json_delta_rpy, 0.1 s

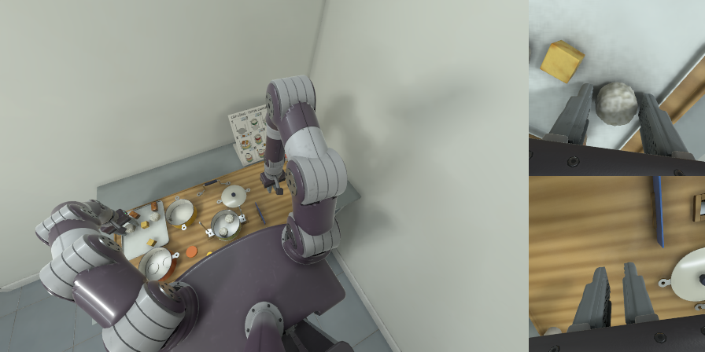R 337 -237 161, 0 0 -100, 4 100 0, 18. L 509 425 34, 0 0 -100, -34 94 0, 52. Base. Camera 5 -30 887, 47 -24 -85, -45 -89 0

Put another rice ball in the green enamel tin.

{"left": {"grip": 0.52}}
